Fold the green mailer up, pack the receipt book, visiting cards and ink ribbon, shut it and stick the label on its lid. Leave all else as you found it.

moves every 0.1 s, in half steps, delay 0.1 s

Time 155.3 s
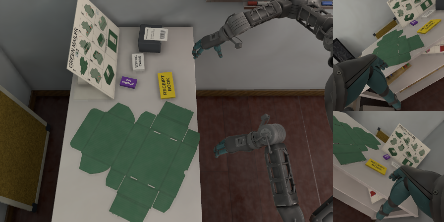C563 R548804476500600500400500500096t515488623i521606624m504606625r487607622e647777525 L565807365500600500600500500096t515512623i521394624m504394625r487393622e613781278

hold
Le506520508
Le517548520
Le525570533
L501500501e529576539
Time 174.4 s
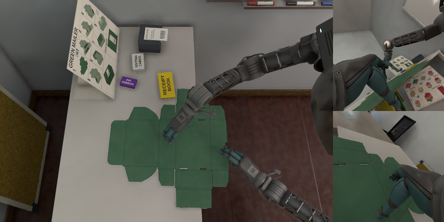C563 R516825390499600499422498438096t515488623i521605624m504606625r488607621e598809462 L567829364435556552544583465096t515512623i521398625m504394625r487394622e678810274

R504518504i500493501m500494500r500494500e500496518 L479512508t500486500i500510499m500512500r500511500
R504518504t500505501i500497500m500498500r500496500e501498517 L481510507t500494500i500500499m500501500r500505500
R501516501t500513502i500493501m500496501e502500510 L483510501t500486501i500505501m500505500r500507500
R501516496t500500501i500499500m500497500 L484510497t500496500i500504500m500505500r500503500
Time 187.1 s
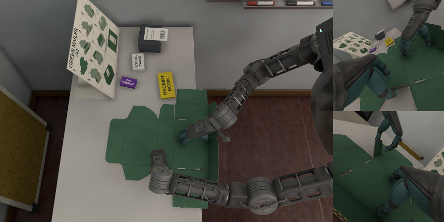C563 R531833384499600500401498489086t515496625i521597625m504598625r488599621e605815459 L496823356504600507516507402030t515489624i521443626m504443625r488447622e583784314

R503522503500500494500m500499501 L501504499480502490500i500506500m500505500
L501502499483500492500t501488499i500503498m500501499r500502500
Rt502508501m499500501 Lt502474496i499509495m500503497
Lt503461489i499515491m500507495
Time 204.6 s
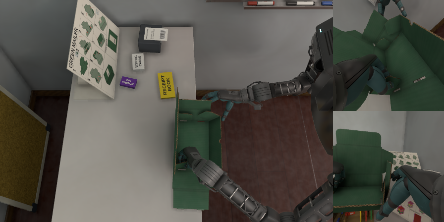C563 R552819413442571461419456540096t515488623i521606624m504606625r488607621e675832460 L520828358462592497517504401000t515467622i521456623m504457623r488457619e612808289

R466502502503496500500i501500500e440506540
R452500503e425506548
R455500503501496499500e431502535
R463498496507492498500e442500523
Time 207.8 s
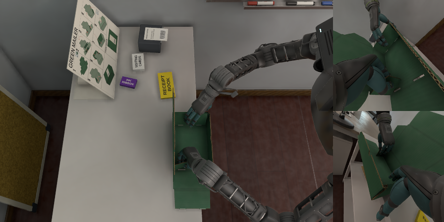C563 R537828411486599494431486429096t515488623i521606624m504606625r487606622e622818486 L519828358462592497517504401000t515467622i521456624m504457623r488457619e612808289

Rr499496501
hold
R502504504501496501500t500505502i500490502m500495500r500500499
R497506506503490505500r500501500
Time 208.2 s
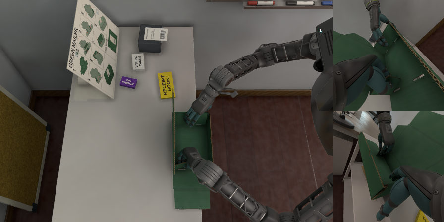C563 R537828411486599494431486429096t515488623i521606624m504606625r487605622e622818486 L519828358462592497517504401000t515467622i521456624m504457623r488457619e612808289

R491508508505484510500t500506501m500495500r500501500
R488508508505482512500t500505501i500496500m500495500
R488506505505482512500t500504500i500497500m500495500
R489504506505482512500i500497500m500499500
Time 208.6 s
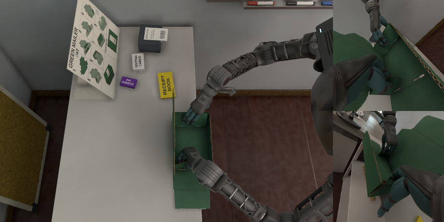C563 R534829412480598495441484421087t515495625i521595626m504599625r488608621e621817488 L519828358462592497517504401000t515467622i521456624m504457623r488457619e611808289

R489504506505482512500i500496500m500501500
R488504505505482512500
R489504503505482512500i500497500
R489504503505482512500t500499500i499499500m500498500r500499500
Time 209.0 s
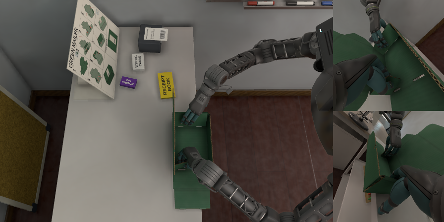C563 R530829412471596495453482414082t515498625i522591626m504600625r487607622e620815490 L519828358462592497517504401000t515467622i521456624m504457623r488457619e611808289

R492504503505482512500t501516503i499491500m500493500r500497501
R492504503506482511500t501535502i499481500m500488500r500495501
R492504503506482511500t502546497i499475498m500487500r500494501
R489504503505482512500t502534495r500495501
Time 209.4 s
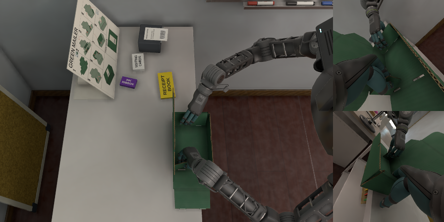C563 R528830412464593495466482408050t515520628i521581626m504590625r487603623e619814491 L519828357462592497517504401000t515467622i521456623m504457623r488457619e612808289

R490504505505482512500t504535482i499469492m500476497r500496500
R492502503505482512500t504529479i499464488m500467494r500497500
R492500500505482512500i499472490r500497500
R492500500505482512500t502524484m500486497r500497500
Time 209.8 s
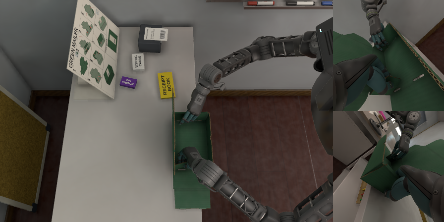C563 R525830412457590493480483403005t518543621i521560624m504566624r487597623e617812492 L519828358462592497517504401000t515467622i521456624m504457623r488457619e611808289

R492500503505484512500t502528483i498477491r500497500
R495502503505490510500t502530482i495477490m500490496r500497500
R496502499505494507500i497476490m501489496r500497500
R497500497503494505500t504531481i500475489m501489496r500497499
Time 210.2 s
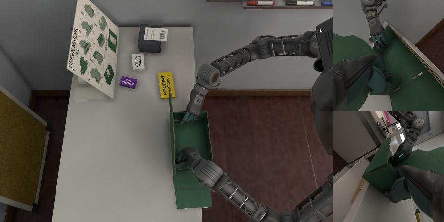C563 R523830412451587491491485402004t517541621i521558625m504562624r488594623e616811493 L519828358462592497517504401000t515467622i521456624m504457623r488457619e611808289

R496502496503494505500
R497502495502496507500i499475488m500489496r500496499
R498504493502496507500r500494500
R498504493503496505500
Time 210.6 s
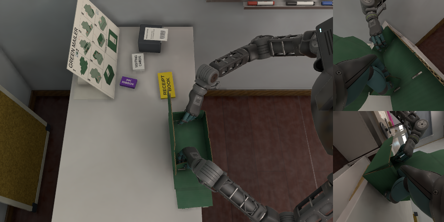C563 R521830412447584491495487401004t517539622i520556625m504560625r488589622e615810492 L519828358462592497517504402000t515467622i521455624m505457623r488458619e611808289

R498504493502496504500r500493500 L507528501
R498504493 L506522500500500494500
R501502493t504533481m501491495r500494499 L504518501
R501502493r500493499 L503514500500502494500
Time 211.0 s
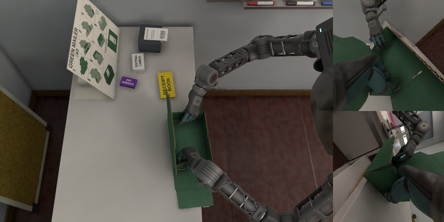C563 R520830411445583491498488401004t516539622i520556625m504560625r488582622e615810492 L519828357462593496517503402000t516467622i521455624m505457623r488458619e611808289

R500502492 L503510500501502493500
R500502492499498501500r500494499 L501506499
R500502494r500494499 L500502500501500496500
R501502496 L499498501501500496500
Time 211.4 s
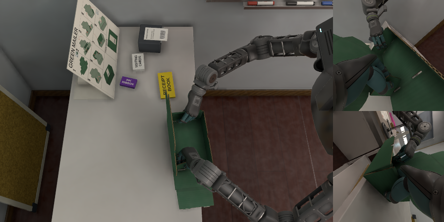C563 R519830411445583490499487401004t516538622i520556625m505559624r488574621e614810492 L519827357465594497517503402000t516467622i521455624m505457623r488458619e610808289

R500502497m500491495r500496500 L499496501
Rr500496500
hold
Rm500490495r500496500
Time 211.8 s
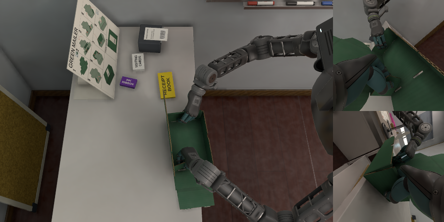C563 R519830411445583490499487401004t516539622i520556625m504560624r488568620e614810492 L519827357466594497518503402000t516467622i521455624m504457623r488458619e609807289

hold
R503504497r500497500
R501512499r500497500
R501524499
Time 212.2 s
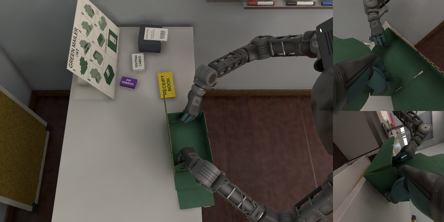C563 R519830411445583490499487401004t516539622i520556625m504560624r488564620e614810491 L519827357466594497518503402000t516467622i521455624m504457623r488458619e609807289

R501534499499500499500t504532482r500495499
R503544497t505533481i500475488m501489495r500496499
R503552497
R503554497
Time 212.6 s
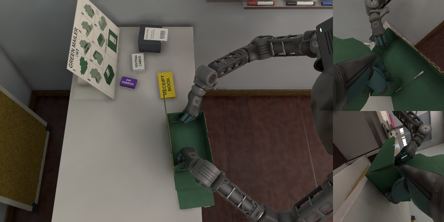C563 R519832411444582488500486401003t512539621i520556625m504559624r487563620e615811492 L519827357466594497518503402000t516467622i521455624m505457623r488458619e609807289

R501550499
hold
R501550499
R501550499
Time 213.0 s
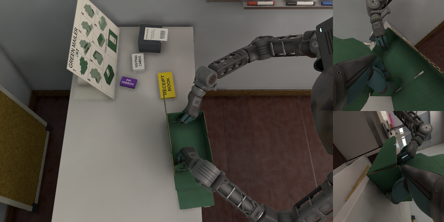C563 R519833411444582488499485401003t511539621i520555625m505559623r487563620e615811491 L519827357466594497518503402000t516467622i521455624m505457623r488458619e609807289

hold
R503550500
hold
Lt502464482i497523486m501509494
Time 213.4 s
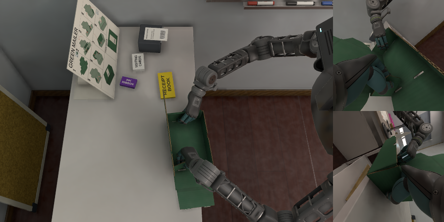C563 R519833411444582488499485401002t510539621i520555625m505559623r487563620e615811491 L519827357466594497518503402000t517467622i521455624m505457623r488458619e609807289

hold
Rt509526487i500480490m500492497
Rt507519492i500484493m500495498r500499500
Rt507513496i500488496m500497500
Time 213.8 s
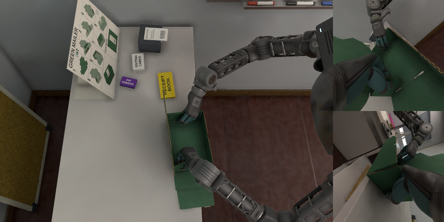C563 R519833411444582488499485401003t510539621i520555625m504559623r487563620e615811491 L519827357466594497518503402000t516467622i521455624m504457623r488458619e609807289

R503548500t506509498i500491497m500498500r500500501
Rt506507498i501492497m500499500
Rt506506499i501494498
Rt505505499i501496499r500499500
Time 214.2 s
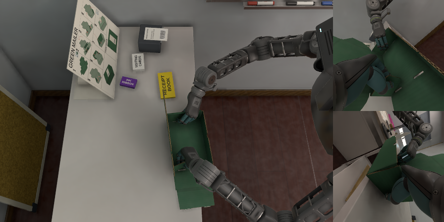C563 R519833410444582488499485401005t511536622i520553624m504558624r487563621e615811491 L519827357466594497517503402000t516467622i521455624m504457623r488458619e609807290

Rt504505499m500501500
Rt504505499i500497500
Ri500498500
R506542505t504510497i500495499m500499500r500499500
R506524505t506524490i499488495m500495498r501497499
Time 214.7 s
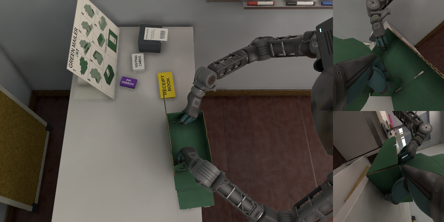C563 R519833410444582487500484401007t512534623i520552624m504559624r487562621e615811491 L519827357466594497517503402000t516467622i521455624m504457623r488458619e609807290

R506506505t508537481i499480490m500490496r501495498
R504502504t508537480i499478489
Rt509537479i499475487m500490495r500496499
Rt508538479m501489496
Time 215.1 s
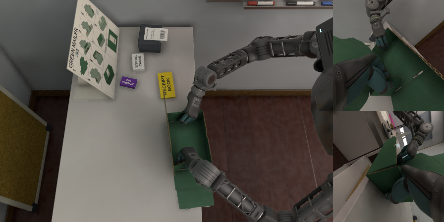C563 R519833411445583489499486401003t512536623i520553624m504557623r488560620e614811491 L519827357466594497517503402000t516467622i521455624m504457623r488458619e609807290

hold
Rr500496499
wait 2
R501508499
R501518499
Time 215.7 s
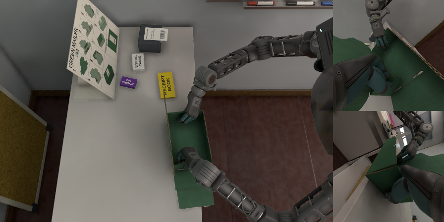C563 R519833411445583489499486401003t513536623i521552625m505556624r488560621e615811491 L519827357466594497517503402000t516467622i521455624m504457623r488458619e609807290

R503530500
R503540500
R503550500t508539478i498477488r500495498
R504554501
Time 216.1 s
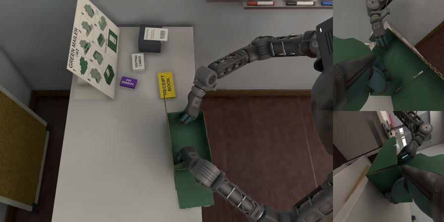C563 R519833411444582488499485401003t512535623i521551624m505555624r488559621e615811491 L519827357466594497517503402000t516467622i521455624m504457623r488458619e609807290

hold
Lt501465482m501510493
R504554501
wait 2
R511540502504504496500 L503500500500504500500
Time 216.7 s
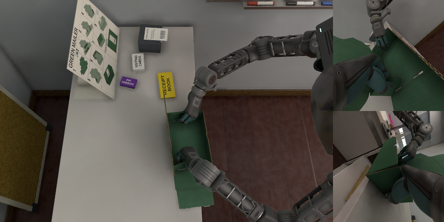C563 R519833411444582488499485401003t512535623i520551624m505555624r487559621e615811491 L519827357466594497517503402000t516467622i521455624m505457623r488458619e609807290

R517528505504506496500 L504500501500506500500
R524516503503508497500 L507500504500508500500
R533504505503508497500 L512500505500508500500
R540502506501512499500 L515502508500512497500
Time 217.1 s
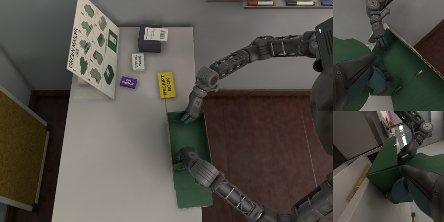C563 R521833411444583491495486401003t512536623i520552625m505556624r487559621e616812492 L519826358466594498513503401000t516467622i521455624m505457623r488458619e609807290

R539502505500514500500 L512502508499514499500
R523502502500510500500 L503500505500510500500
R510502501
hold
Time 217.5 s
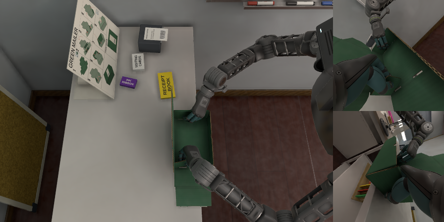C563 R527833412444583495488486402003t512536623i520552625m505556624r487559621e621813495 L521827359466594501506503400000t516467622i521455624m505457623r488458619e608806290

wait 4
L501502501
hold
L501502501
hold
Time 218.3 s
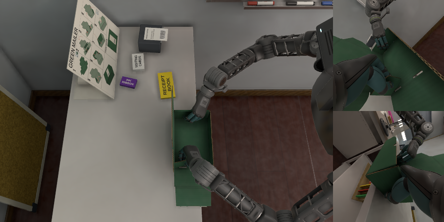C563 R527833412444583495488487402003t512536623i520552625m505556624r487559621e621813495 L521827359466594501506503400000t516467622i521455624m505457623r488458619e608806290

hold
Rt504521492i499487495m499495498r501498499 Lt500481493i499512494m500506497
Rt500501500i500499500m500499500r500499500 L501502499t501500500i500501500m500501500r500501500
Rt500498500i500502500m500502500r500502500 L501502496t500502500i500498500m499498500r500498500
Rt500497500i501504500m501504500r499505500 Lt500503499i501494501m498496499r499495501
Rt501491500i500516500m501511500r500510500 L501502496t499508500i501483500m499483500r499483501
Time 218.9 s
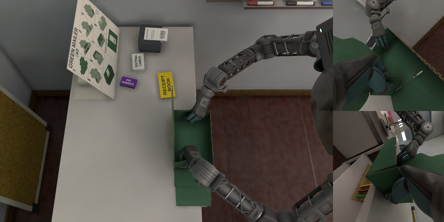C563 R527833412444583495488486402007t512533624i520553625m505556625r487560621e621813495 L521827359466594501506503400000t516470623i520454624m505456624r488457619e608806290

Rt503483500i500520499m500517500r500512500 L501502496t499522501i501468502m500468502r498473502
Rt503488501i500524499m499513501r500510501 L500500494t500532501i500469501m500469502r499467502
Ri501510500 Lt500523500i500479500m500481501r501477501
Rt501500501i501501501r500502500 L498500496t500507500m500489500r501486500
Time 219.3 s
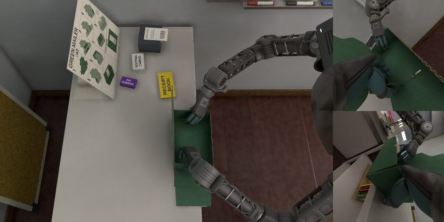C563 R527833412444583496488487402038t514519624i520574624m505572625r487572621e621813495 L521827358466594501506503400050t515491624i521424626m504427625r486430622e609806289

Rm499501500 L501500496t500495501
L500500494t500490501r500497500
R500498500500498500500
R502492504497490497500 L500500497
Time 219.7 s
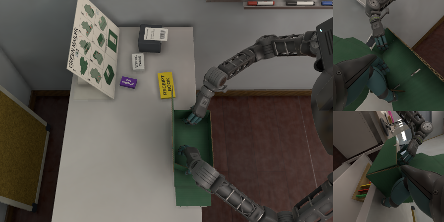C563 R527833412444583496488487402041t515519625i521575625m504574625r487574621e621813495 L521827357466594501506503400064t515495625i521416625m504416625r487416622e609806289

R500486508496482496500
R499480510494482495500
R499478507494486492500
R500476506492490491500
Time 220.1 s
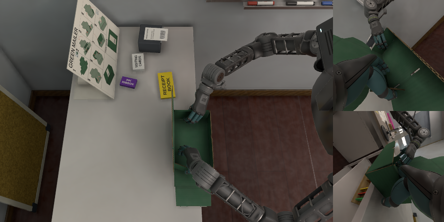C563 R527830413447584488497484401040t515519625i521575625m504574625r487574621e620810497 L521827357466594501506503400060t515491625i521416625m504416625r487416622e609806289

R500468506494494489500
R500448506495496482500
R500426506494498476500
R500430503496502478500
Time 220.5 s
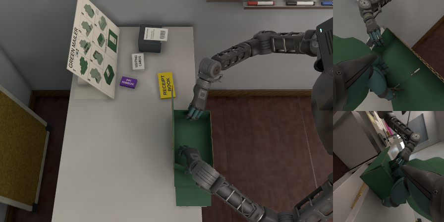C563 R528824414455588482500480402040t515519625i521575625m504574625r487574621e616808497 L521827357466594501506503400060t515491625i521416625m504416625r487416622e609806289

R500452500498506482500
R500472494499510483500
R498480487501516484500
R496488480502526483500
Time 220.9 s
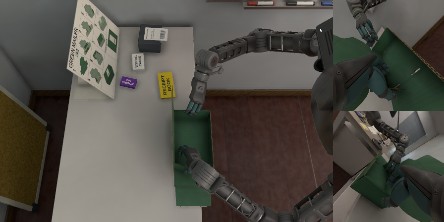C563 R529813414467593481494478403040t515519625i521575625m504574625r487574621e610803496 L521827357466594501506503400060t515491625i521416625m504416625r487416622e609806289

R494494476503532481500
R496498475503534481500
R494498476502532483500
R496500478503530484500
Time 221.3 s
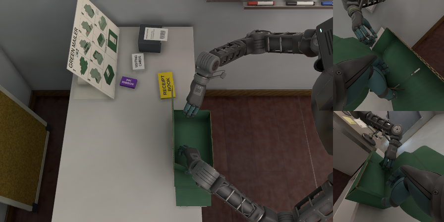C563 R528811410476597489472482406040t515519625i521575625m504574625r487574621e606803493 L521827357466594501506503400060t515491625i521416625m504416625r487416622e609806289

R495502479503528484500
R493502478503530484500
R494504476505532483500
R494506476505534483500
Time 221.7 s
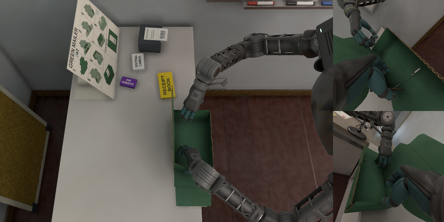C563 R527812406486599495452489413040t515519625i521575625m504574625r487574621e602802488 L521827357466594501506503400060t515491625i521416625m504416625r487416622e609806289

R494512476503532484500
R495516482504526487500
R496520486504518490500
R498532493501512493500
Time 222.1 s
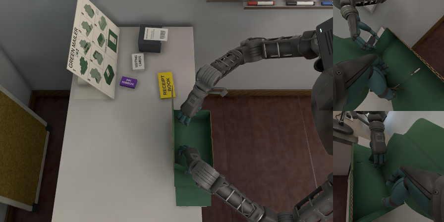C563 R526814402497600499433497425040t515519625i521575625m504574625r487574621e599802481 L521827357466594501506503400060t515491625i521416625m504416625r487416622e609806289

R500546497
R500568500
R501582501
R501576501
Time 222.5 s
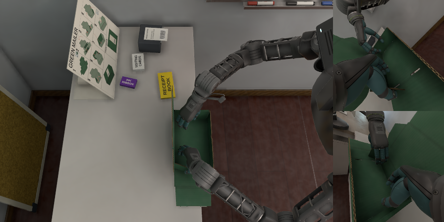C563 R526823401500600500429500429040t515519625i521575625m504574625r487574621e600805480 L521827357466594501506503400060t515491625i521416625m504416625r487416622e609806289

R501556499
R500530500
hold
hold
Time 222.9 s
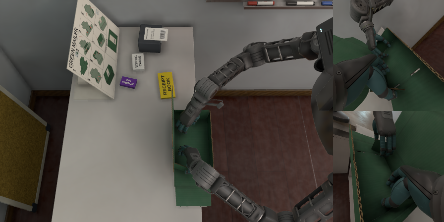C563 R526833400500600499429499429041t515518625i521574625m504574625r487574621e604808480 L521827357466594501506503400060t515491625i521416625m504416625r487416622e609806289

Rt499502499
Rt499503499
hold
Rt499504500i499500500
Rt500506500i499498500m500499500
Rt500511498i500494499m500497499
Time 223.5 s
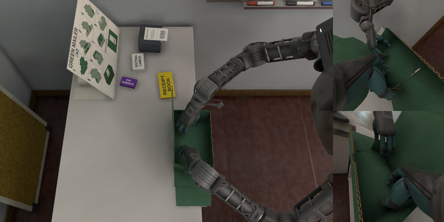C563 R526833400500600499429499429042t515517624i521574625m504574625r487574621e604808480 L521827357466594501506503400060t515491625i521416625m504416625r487416622e609806289

Rt501517497i500491499m500495499
Rt501515498i500492499m500497500
Rt500504500i500495500m501500500 L503500500
Rt499488502i500504501m500504501
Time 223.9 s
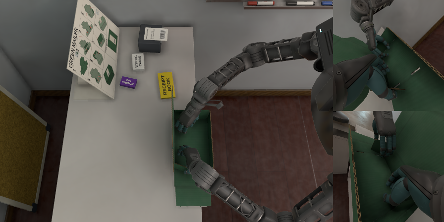C563 R525833400499600498429498429023t516532622i521571625m504570625r487574621e604809480 L520827357466594501506503400060t515491625i521416625m504416625r487416622e609806289

hold
Ri500504500
Rt499492501i500504500
R503514503t499492501 L502498504
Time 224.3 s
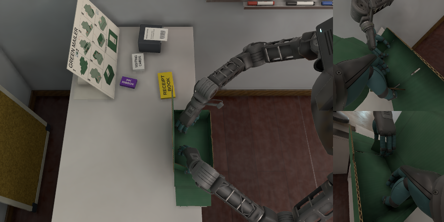C563 R526833400499600499429498429034t515524623i521573625m504573625r487574621e604809480 L521827357466594501506503400060t515491625i521416625m504416625r487416622e609806289

R503522503t499491502m500502501 L505486521507496504500
R504528504t499490502i500503501 L506476538516494509500
R507530504t499490502 L508478542522502509500
R509532505 L508486536522514506500
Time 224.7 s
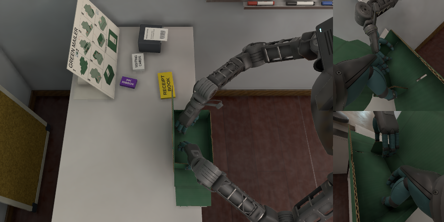C563 R525833400499600499429499429037t516522624i521576625m504573625r487574621e604808480 L521823362462592506508510401060t515491625i521416625m504416625r487416622e610807289

Rt498490501m500503500 L506492532523524504500
L502494531522528506500
Rt497490501 L492498536519528512500
Rt497490501r501501500 L482500538516526515500
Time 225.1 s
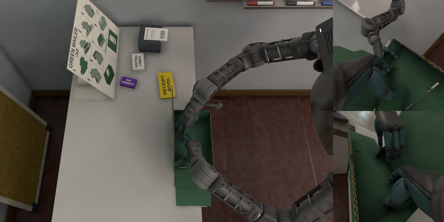C563 R525833400499600499429499429039t516521624i521575625m504576625r487574621e604808480 L521821369461588526491525403061t515492625i521416625m504416625r487416622e610810292

Rt497489501i500502500 L481502531511520512500t500498499
Rm500499500 L486502519506514508500
Rt496489500i500501500 L492502509
Rt496489501 Lt499498500
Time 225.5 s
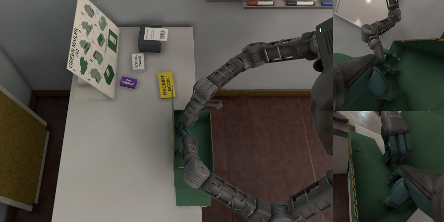C563 R525833400500600499429499429039t516521624i521575625m504576625r488575621e603808480 L516821374458583537477530407060t516491624i521416625m504416625r487416622e606810298

Rt496489501r499500500 Lt498499500
R512532508t496489501 L508500497501498496500
L523496486505490486500
Rt495488501m500499501r500500501 L537492474507482477500t499500501
